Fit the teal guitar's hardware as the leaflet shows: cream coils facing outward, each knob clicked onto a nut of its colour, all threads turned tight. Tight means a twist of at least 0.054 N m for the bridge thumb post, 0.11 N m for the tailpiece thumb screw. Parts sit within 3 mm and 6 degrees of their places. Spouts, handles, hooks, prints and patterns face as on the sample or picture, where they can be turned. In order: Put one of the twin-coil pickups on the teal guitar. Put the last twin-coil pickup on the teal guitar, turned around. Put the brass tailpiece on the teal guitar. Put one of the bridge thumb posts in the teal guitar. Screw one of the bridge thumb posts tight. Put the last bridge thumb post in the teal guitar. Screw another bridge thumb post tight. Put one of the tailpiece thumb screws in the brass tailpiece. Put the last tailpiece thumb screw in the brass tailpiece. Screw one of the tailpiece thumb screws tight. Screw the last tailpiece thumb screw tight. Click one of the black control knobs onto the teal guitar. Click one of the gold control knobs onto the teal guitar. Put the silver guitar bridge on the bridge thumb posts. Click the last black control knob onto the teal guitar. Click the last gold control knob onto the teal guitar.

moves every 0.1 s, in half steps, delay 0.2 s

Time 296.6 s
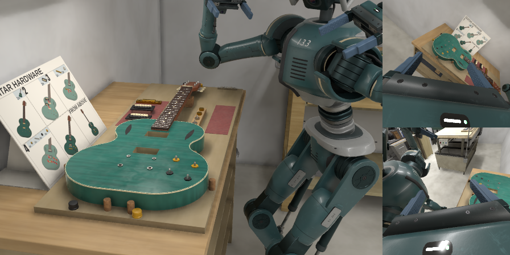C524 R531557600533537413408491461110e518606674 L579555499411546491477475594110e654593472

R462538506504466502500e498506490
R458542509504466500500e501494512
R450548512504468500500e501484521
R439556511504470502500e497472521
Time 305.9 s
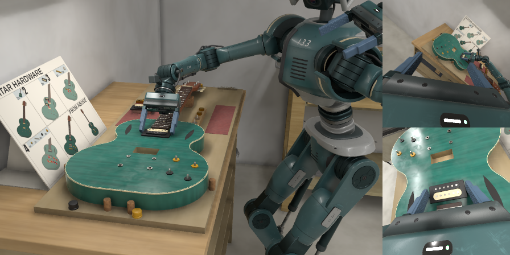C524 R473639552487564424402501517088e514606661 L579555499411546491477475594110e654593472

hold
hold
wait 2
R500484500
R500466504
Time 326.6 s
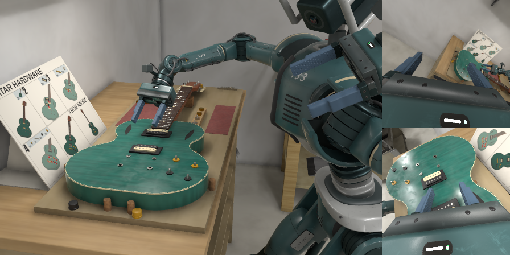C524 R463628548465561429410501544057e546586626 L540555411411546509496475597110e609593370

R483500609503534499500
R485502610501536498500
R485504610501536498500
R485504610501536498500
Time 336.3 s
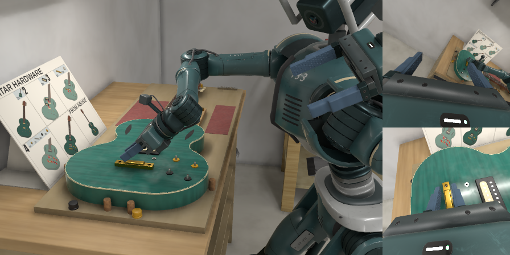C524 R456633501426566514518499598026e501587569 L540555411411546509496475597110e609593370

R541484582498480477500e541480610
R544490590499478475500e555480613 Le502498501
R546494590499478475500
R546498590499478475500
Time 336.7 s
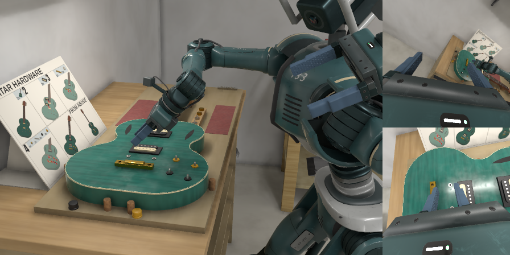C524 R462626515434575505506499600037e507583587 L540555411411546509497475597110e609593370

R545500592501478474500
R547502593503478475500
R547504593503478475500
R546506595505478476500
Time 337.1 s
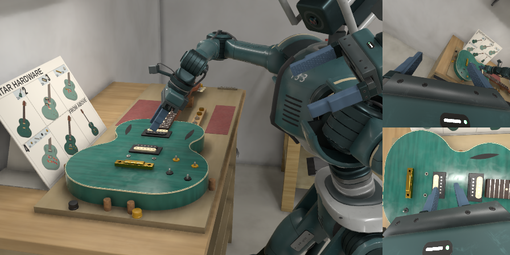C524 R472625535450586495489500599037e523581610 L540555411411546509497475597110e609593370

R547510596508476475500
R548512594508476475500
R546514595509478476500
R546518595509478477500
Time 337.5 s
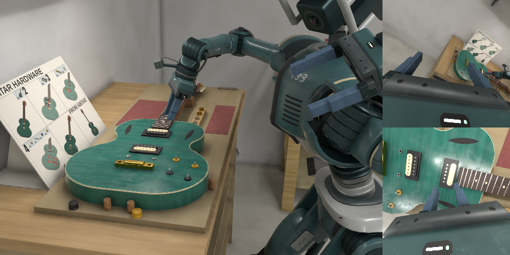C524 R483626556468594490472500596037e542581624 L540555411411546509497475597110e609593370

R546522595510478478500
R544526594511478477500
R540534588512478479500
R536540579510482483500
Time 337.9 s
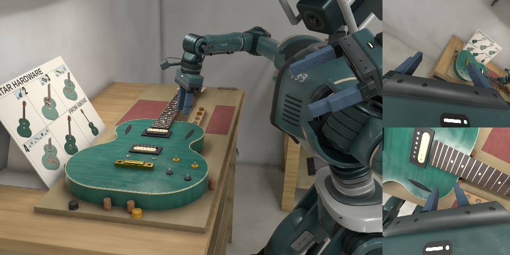C524 R493630577486599493456500590037e558582630 L540555411411546509496475597110e609593370

R526540557508486488500
R517536535506492492500
R507526517
R502516505
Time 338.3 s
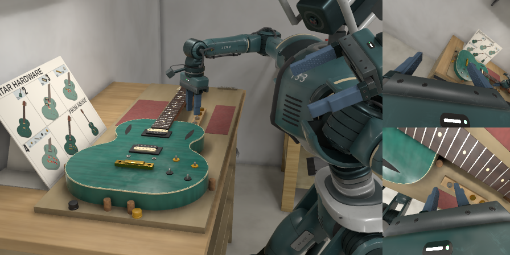C524 R500637593499600498445501584037e567583631 L540555411411546509496475597110e609593370

R499508502
hold
hold
hold
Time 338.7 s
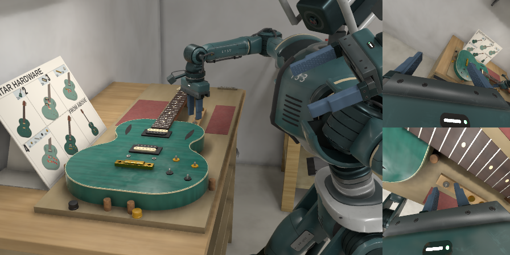C524 R502642596501600500443501582037e567583631 L540555411411546509496475597110e609593370

R499510497502498501500
R499522497
R501526498
R500524500
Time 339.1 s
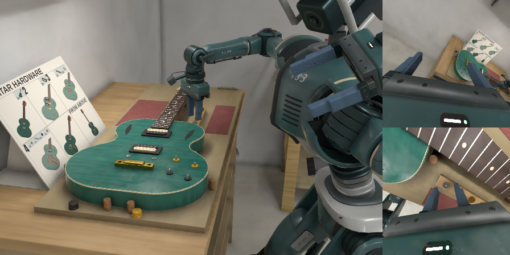C524 R501644596501600501443500582037e567584631 L540555411411546509496475597110e609593370

R499516502
R499510502
R500504500
hold
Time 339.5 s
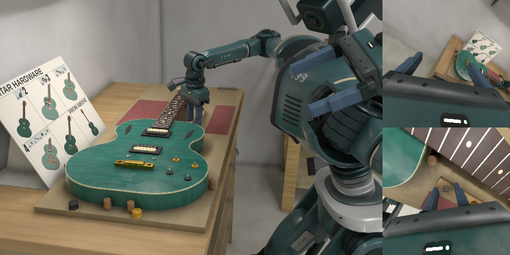C524 R501648596501600501443500582037e567584631 L540555411411546509496475597110e609593370

R500498500500500500463
hold
R500500500
hold
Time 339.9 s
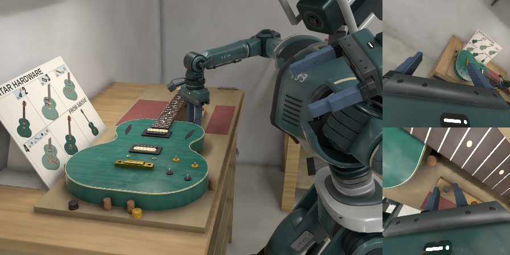C524 R502648596501600501443500582029e567584631 L540555411411546509496475597110e609593370

hold
hold
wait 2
R501482498
R500462496500498500500
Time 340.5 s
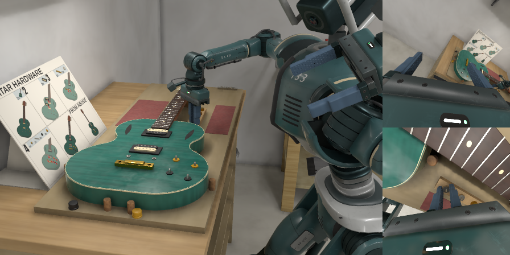C524 R501648596501600501443500582016e567584631 L540555411411546509496475597110e609593370

R494446480500486500500
R489438464500476500500e468490498
R484446450501468498500e457486493 Le495500497
R482458445500464500500
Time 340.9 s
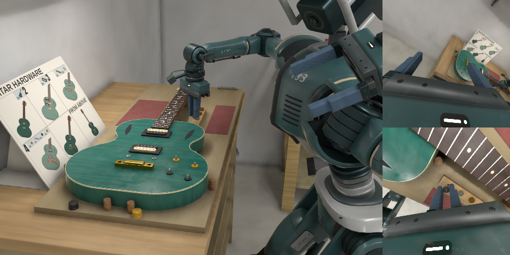C524 R501639593501600501437500578016e566584631 L540555411411546509496475597110e609593370

R480470444500464500500
R480476444498464499500
R480480444498462499500
R481482442500462500500
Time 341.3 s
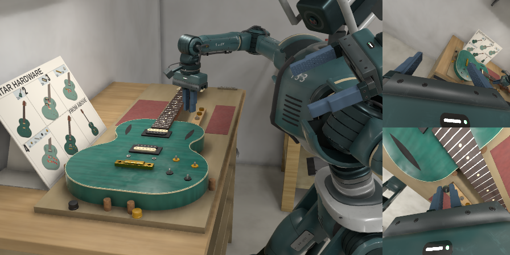C524 R497631582501600501421500561016e555581629 L540555411411546509496475597110e609593370

R481486442500464500500
R480488444500464500500
R480490444500462500500
R481492442498462499500
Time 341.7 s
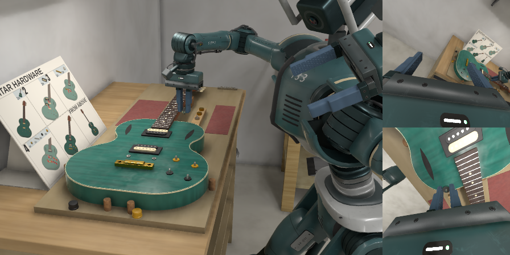C524 R492627568501600501406501533016e543580624 L540555411411546509496475597110e609593370

R483492443497464501500
R482494445499464502500
R480496444500462500500e454488462
R480498444500462500500
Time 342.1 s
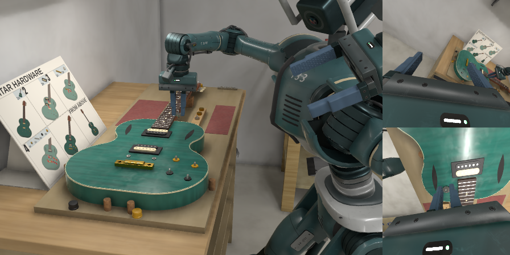C524 R488625556501600500400501505016e532579618 L540555411411546509496475597110e609593370

R480498444500464500500
R480498444500464500500
R480500444499464502500
R481502442499464502500
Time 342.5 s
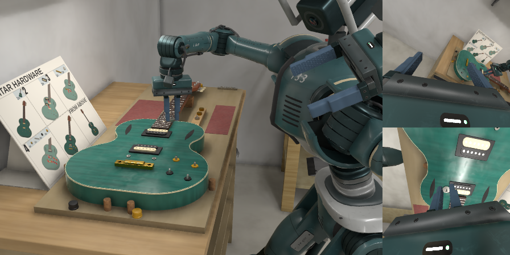C524 R484625543502600500403502476016e522577609 L540555411411546509496475597110e608593370

R481504442500462500500
R480506444500462500500
R480510444500464500500
R482512445500464500500
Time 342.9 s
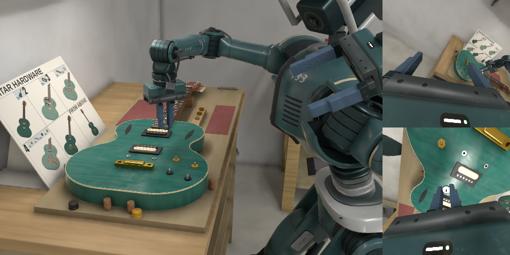C524 R480625531501600500414501450016e514577599 L540555411411546509496475597110e608593370

R480516444499462502500
R481522447499464502500
R484530455500470500500
R488534465500478500500
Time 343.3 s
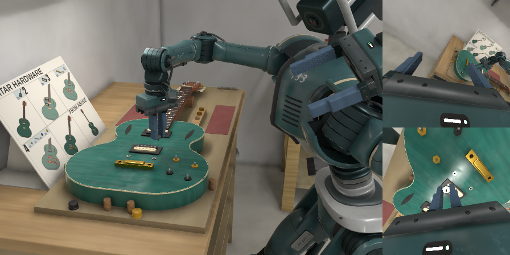C524 R475629518501600500431501427016e507579588 L540555411411546509496475597110e608593370

R493528481498488499500
R498518495
R500510500499500502500
hold
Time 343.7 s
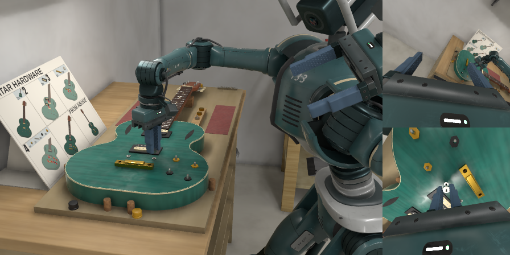C524 R473635512502600500442501419016e504582581 L540555411411546509496475597110e608593370

hold
R500500500
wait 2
R501504498501500498500
R503508499
R503512499
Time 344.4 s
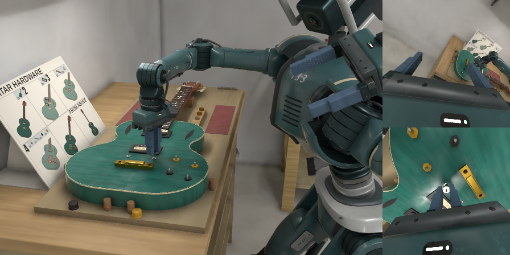C524 R473636512501600500442500419016e504583581 L540555411411546509496475597110e608593370

R500512500
R500510500
R500506500
hold
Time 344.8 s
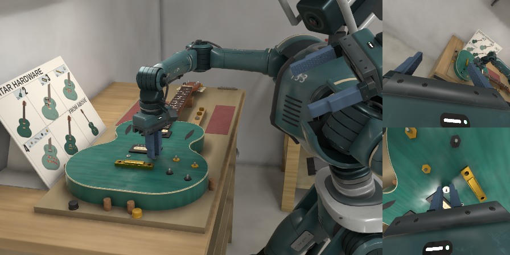C524 R474638512502600500442501419016e504584581 L540555411411546509496475597110e608593370

hold
R500504500500516500500
R500504500500536500500
R500504500502564501500
R500504500502590501500
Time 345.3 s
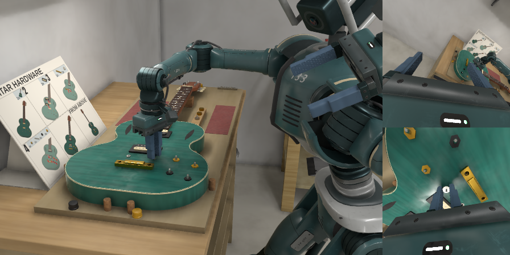C524 R474639512501600500438501421016e504584581 L540555411411546509496475597110e608593370

R500504500500602500500
R500504500500604500500
R500504500500604500500e500496500
R500504500500604500500
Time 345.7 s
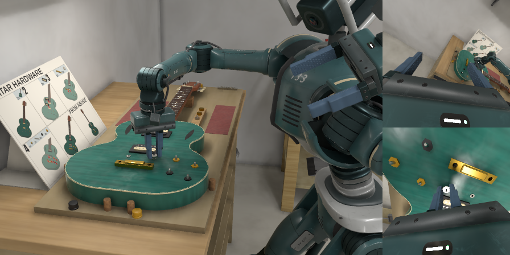C524 R474639512501600500408501461016e504584580 L540555411411546509496475597110e608593370

R502504501500604500500
R502502501500604500500
R502502501501604498500
R502502501501604498500
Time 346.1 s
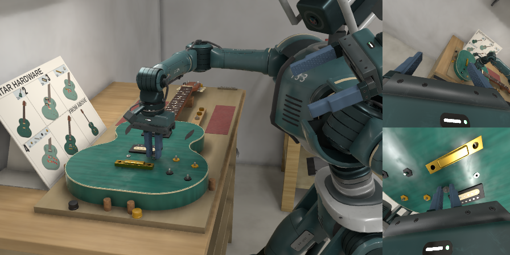C524 R474639512501600500411501546016e504584581 L540555411411546509496475597110e609593370

R502502501500604500500
R503502499500604500500
R503502499501604498500
R503502499501602498500
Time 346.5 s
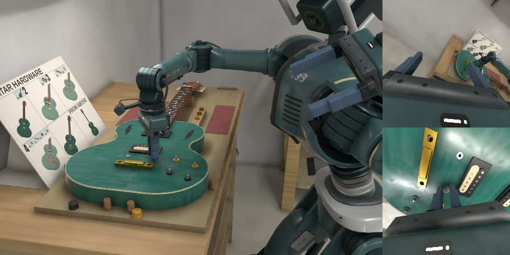C524 R473639512501600500470500595016e504584581 L540555411411546509496475597110e609593370

R503502499500602500500
R503502499500604500500
R503502499501604498500
R504502497501602498500
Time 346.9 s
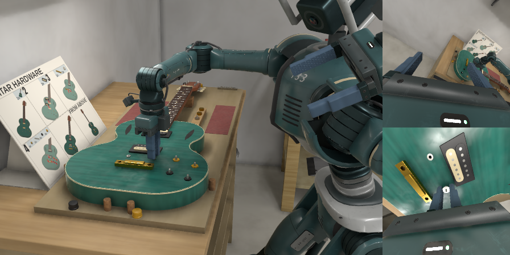C524 R473639512501600500546499589016e504585581 L540555411411546509496475597110e608593370

R502502496500602500500
R502502496500598500500
R502502496500576500500e500496500
R502500496500548500500
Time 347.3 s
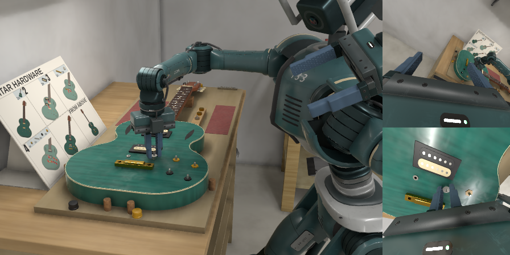C524 R474639512501600500595499531016e504585581 L540555411411546509496475597110e608593370

R501500498498522499500
R501500498498506499500
hold
hold
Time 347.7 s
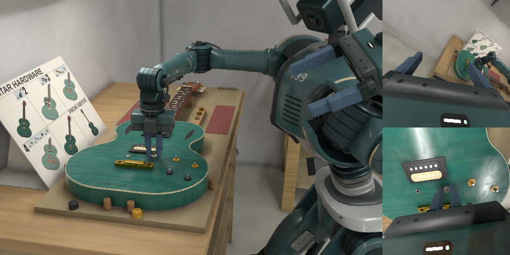C524 R474639512501600501600499491016e504585581 L540555411411546509496475597110e609593370

R499500497500484500510
R499502497500464500506
R498500499500432500500
R499500502498406499500
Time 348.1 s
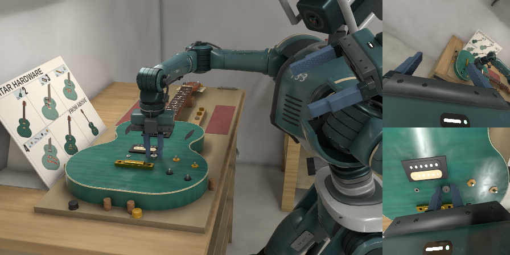C524 R474639512501600501600499499026e504585581 L540555411411546509496475597110e609593370

R499500502498394499500
R500500500500390500500
R500500500500390500500
R500500500500390500500
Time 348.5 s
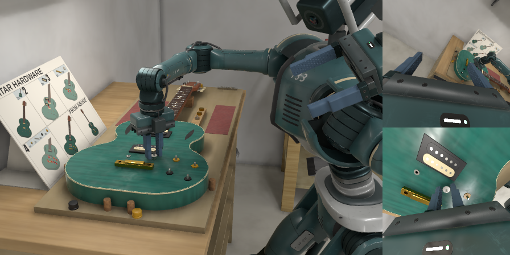C524 R474639512502600500577499564022e504585581 L540555411411546509496475597110e609593370

R500500500500390500500
R500500500500390500500
R500500500500392500500
R500500500500392500500
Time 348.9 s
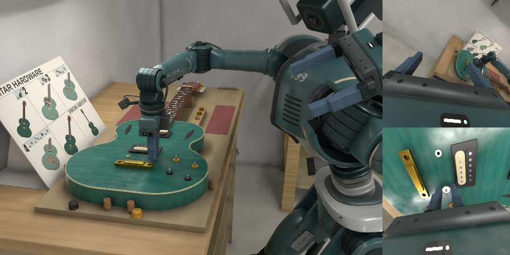C524 R474639512502600500504500600022e504585580 L540555411411546509496475597110e609593370

R500500500500390500500
R500500500498390499500
R500500500498390499500
R500500500500390500500e501492503
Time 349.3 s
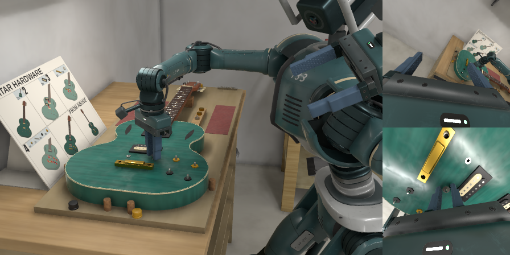C524 R474639512501600501429500571022e504585580 L540555411411546509496475597110e609593370

R500500500500390500500
R500500500500390500500
R500500500500392500500
R500500500500392500500
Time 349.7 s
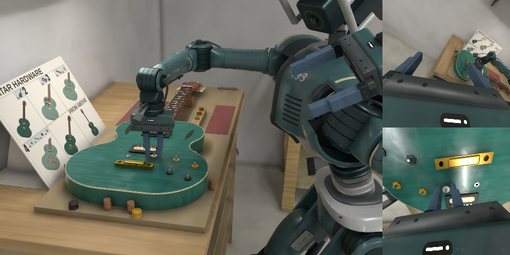C524 R474639512501600500400501506022e504584581 L540555411411546509496475597110e609593370

R500500500500390500500
R500500500500390500500
R500500500500390500500
R500500500500390500500
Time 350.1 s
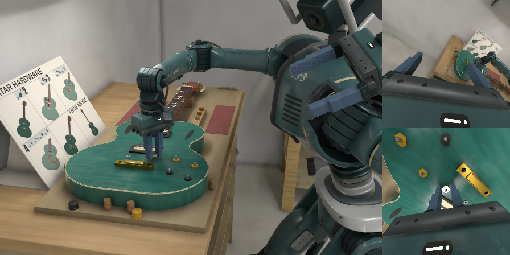C524 R474639512501600500428501431022e504584581 L540555411411546509496475597110e609593370

R500500500500390500500
R500500500500390500500
R500500500500392500500
R500500500501394498500
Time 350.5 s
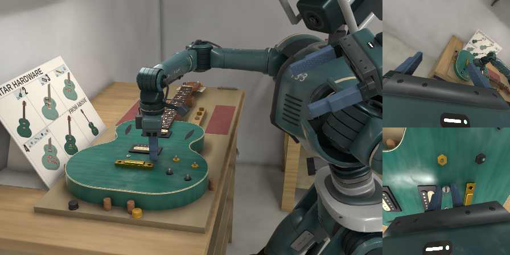C524 R474639512501600500513500401022e504584581 L540555411411546509496475597110e609593370

R500500500501410498500
R500500500500434500486
R500500500500466500500
R500500500500494500500
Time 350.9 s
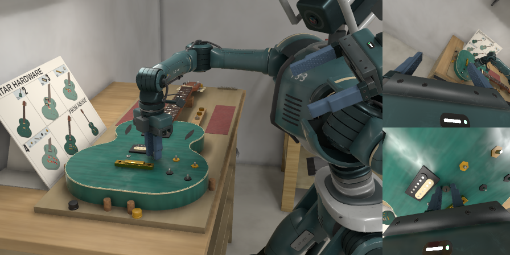C524 R474639512502600500575499434022e504584581 L540555411411546509496475597110e609593370

R500500500500518500500
R500500500500536500500
R500500500500566500500
R500500500500596500500e498492499
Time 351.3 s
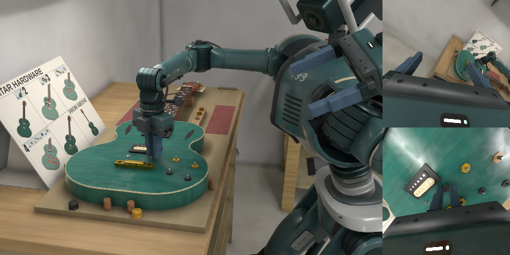C524 R474639512501600500575499434017e504584581 L540555411411546509496475597110e609593370

R500500500500608500500
R500500500500608500500
R500500500500608500500
R500500500500610500500
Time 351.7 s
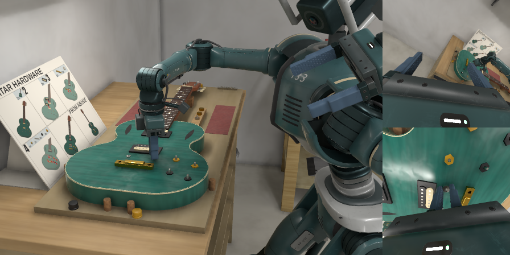C524 R474639512501600500525500403017e504583581 L540555411411546509496475597110e609593370

R500500500500610500500
R500500500500608500500
R500500500500608500500
R500500500500610500500
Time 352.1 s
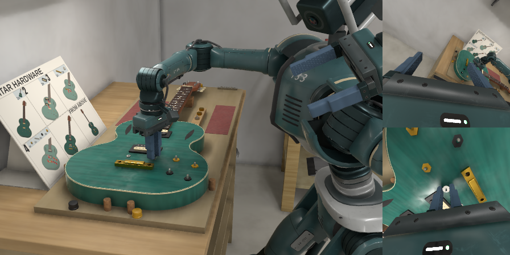C524 R474639512501600500437501422017e504583581 L540555411411546509496475597110e609593370

R500500500500610500500
R500500500500608500500
R500500500500608500500
R500500500500610500500
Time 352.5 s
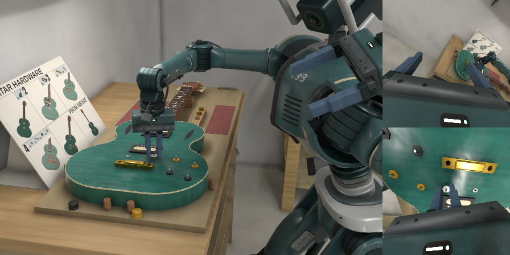C524 R474639512501600500400501493017e504584581 L540555411411546509496475597110e609593370

R500500500500610500500
R498500499500610500500
R498500499500608500500
R498500499500608500500
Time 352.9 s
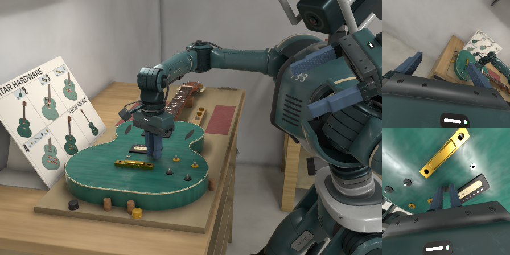C524 R474639512501600500428501569017e504584581 L540555411411546509496475597110e609593370

R498500499500610500500
R498500499500610500500
R498500499500610500500e500496500
R498500499500610500500
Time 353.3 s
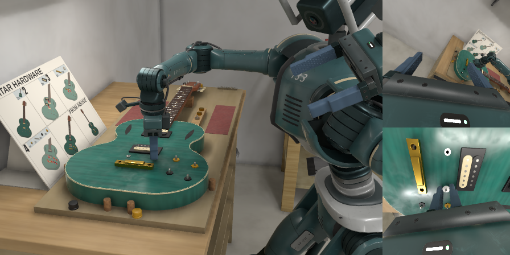C524 R474639512501600500491500600017e504585581 L540555411411546509496475597110e609593370

R500500500500608500500
R500500500500608500500
R500500500500610500500
R500500500500606500500
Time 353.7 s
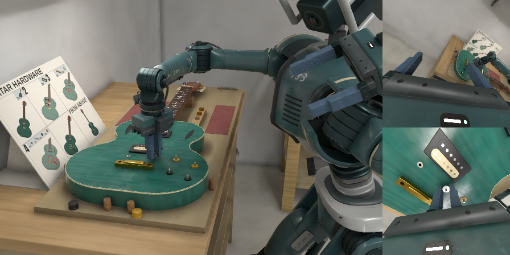C524 R474639512501600500574499567017e504585581 L540555411411546509496475597110e609593370

R500500500500588500500
R500500500500566500500
R500500500500536500500
R500500500500512500500
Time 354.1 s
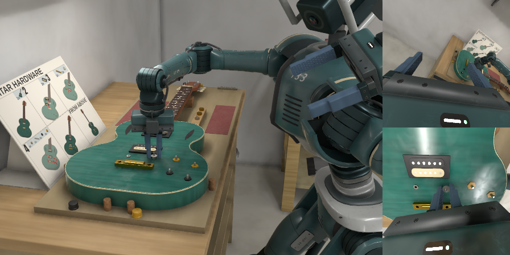C524 R474639512501600500600499501017e504585581 L540555411411546509496475597110e609593370

hold
hold
R500500500500484500510
R500500500500464500506
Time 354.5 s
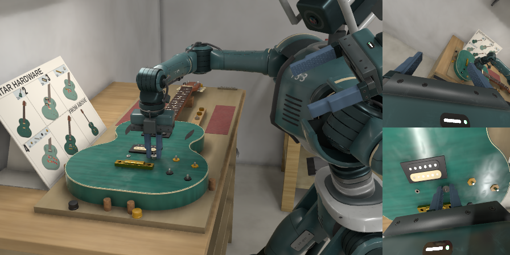C524 R474639512501600500600499491017e504585581 L540555411411546509496475597110e609593370

R500500500500432500500
R500500500500406500500
R500500500500394500500
R500500500500390500500
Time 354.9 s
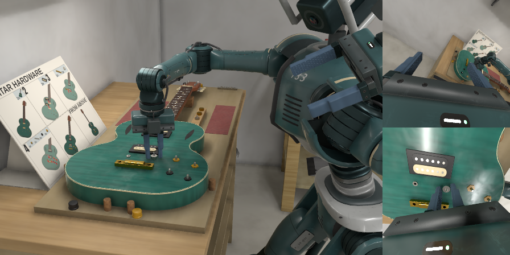C524 R474639512501600500596499528023e504585581 L540555411411546509496475597110e609593370

R500500500500390500500
R500500500500390500500
R500500500500392500500e502492505
R500500500500392500500
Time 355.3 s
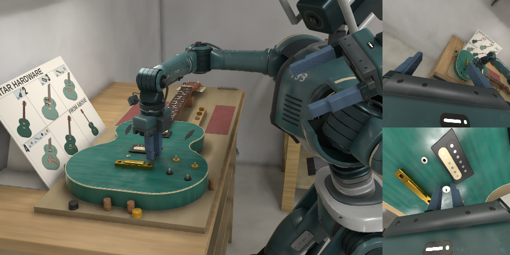C524 R474639512501600500553499585023e504585580 L540555411411546509496475597110e609593370

R500500500500390500500
R500500500500390500500
R500500500498390499500
R499500502498390499500
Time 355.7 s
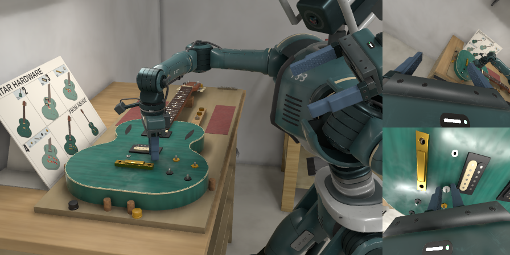C524 R474639512501600500474500596023e504584580 L540555411411546509496475597110e609593370

R499502502500392500500
R500500500500392500500
R501500498500390500500
R500500500500390500500
